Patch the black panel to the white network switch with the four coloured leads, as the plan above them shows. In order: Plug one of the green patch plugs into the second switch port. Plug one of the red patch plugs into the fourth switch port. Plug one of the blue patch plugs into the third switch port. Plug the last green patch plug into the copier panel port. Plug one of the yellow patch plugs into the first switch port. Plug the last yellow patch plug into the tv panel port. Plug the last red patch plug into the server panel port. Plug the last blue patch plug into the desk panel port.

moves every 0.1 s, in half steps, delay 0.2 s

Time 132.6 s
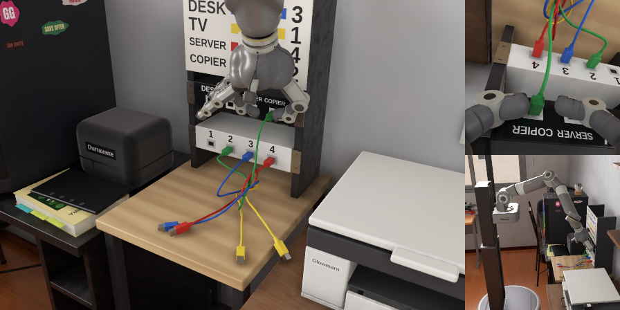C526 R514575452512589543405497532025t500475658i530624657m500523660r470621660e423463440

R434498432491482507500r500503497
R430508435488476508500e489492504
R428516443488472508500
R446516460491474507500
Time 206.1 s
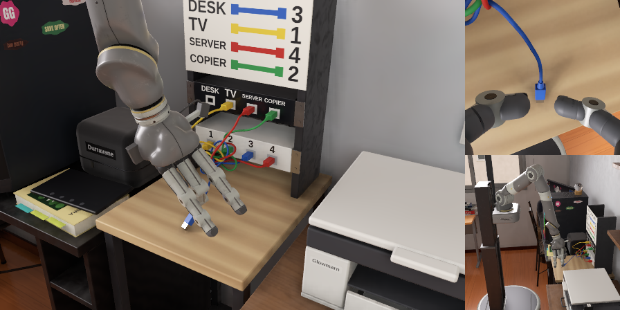C526 R478605426529595514557494418023t500475658i530625657m500522660r470623659e439445396

R502504500502498500500
R506518501504496503500
R512530500503496505500e527532470
R513536504503496505500e529538472
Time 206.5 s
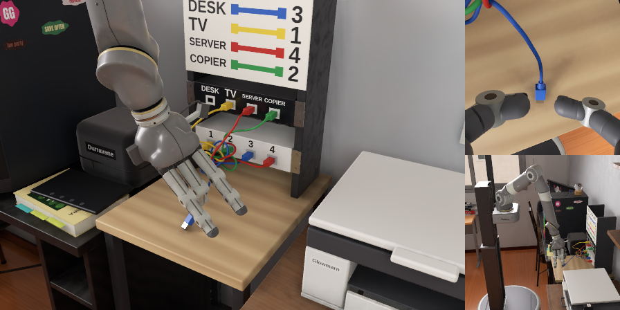C526 R478606426529595515558495419023t500475658i530625657m500522660r470623659e440445395

R509534506503496505500e525536482
R507524505e516526491
R506514503e509516497
Re502506498
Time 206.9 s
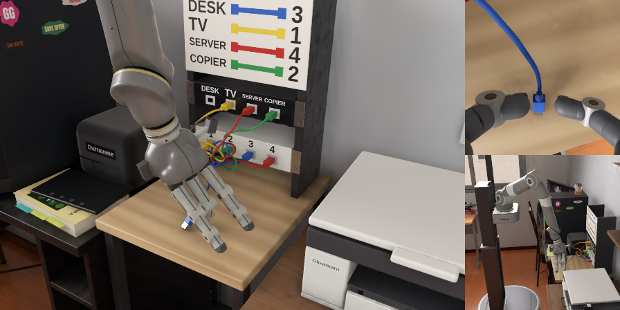C526 R480614427525595518561499421023t500475658i530625657m500522660r470623659e445453390

hold
hold
Rt500505500m500495500r500502498
hold
